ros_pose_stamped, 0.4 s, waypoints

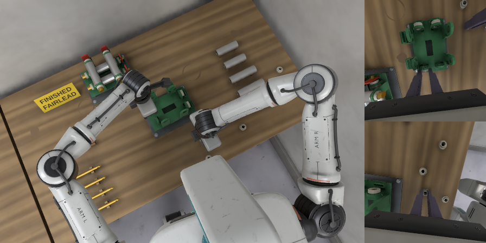R 363 -76 23, 0 -1 -100, -99 -15 0, 15. L 519 84 67, -1 1 -100, -99 -16 0, 22. Base. Camera 187 56 1128, 23 -7 -97, -32 -95 -1
right_pose: {position: {x: 0.3627, y: -0.0756, z: 0.0226}, orientation: {x: 0.760, y: -0.650, z: 0.004, w: 0.000}}
right_gripper: {position: 0.0146}
left_pose: {position: {x: 0.5189, y: 0.0845, z: 0.0667}, orientation: {x: -0.762, y: 0.648, z: 0.004, w: 0.001}}
left_gripper: {position: 0.0222}
base: {forward: 0.0000, left: 0.0000, turn_left: 0.000}

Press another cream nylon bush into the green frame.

right_pose: {position: {x: 0.3636, y: -0.0768, z: 0.0217}, orientation: {x: 0.760, y: -0.650, z: 0.002, w: -0.001}}
right_gripper: {position: 0.0004}
left_pose: {position: {x: 0.5189, y: 0.0782, z: 0.0667}, orientation: {x: -0.760, y: 0.649, z: -0.013, w: -0.012}}
left_gripper: {position: 0.0001}
base: {forward: 0.0001, left: -0.0004, turn_left: -0.002}
